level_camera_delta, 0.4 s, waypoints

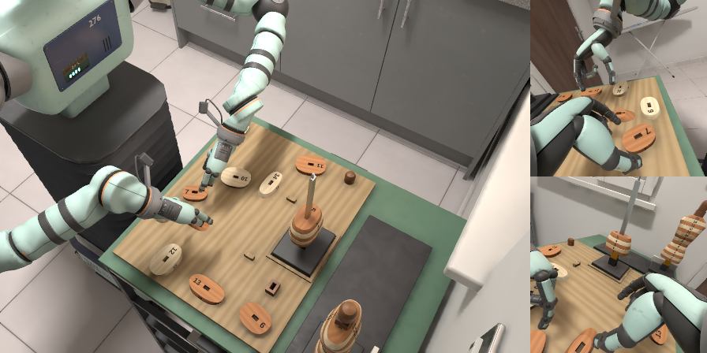R -156 881 517, 21 89 39, 88 0 -47, 40, tips 13 3 104, 12 75 105, 5 37 62. L -151 915 639, -45 89 3, 7 0 100, 34, tips 12 -7 105, 13 -71 105, 5 -36 62. Base. Camera 983, 0 82 57, 100 1 0

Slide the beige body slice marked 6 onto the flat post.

R386536541500493500501t499499500m500500500 L500500500500500500499t500500500i500500500m500500499 B500500500
